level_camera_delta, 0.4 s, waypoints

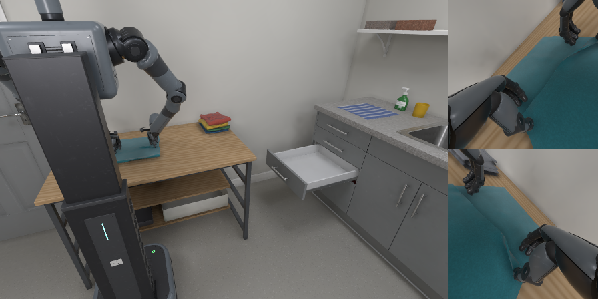R -480 703 1366, 2 100 -2, -51 3 86, 37, tips 17 20 123, 26 73 125, 6 73 124, -15 73 121. L -700 705 1298, 1 100 -3, 3 -3 -100, 36, tips 17 -21 123, 26 -73 124, 6 -73 124, -15 -73 121. Base. Camera 1515, -1 48 88, 100 1 0

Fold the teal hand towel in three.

R490490539513500509501t500500500i500500500m500500500r500500500 L489490538516500500501t500500500i500500500m500500500r500501500 B500500500
